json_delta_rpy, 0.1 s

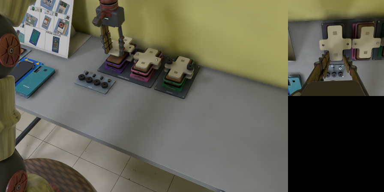R 667 249 95, 0 0 -100, 14 -99 0, 47. Base. Camera 23 -338 744, 56 39 -73, 56 -83 -2

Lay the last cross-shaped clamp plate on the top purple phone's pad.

{"arm": {"position": {"x": -0.9, "y": 0.4, "z": -2.1}, "grip": 0.33}}
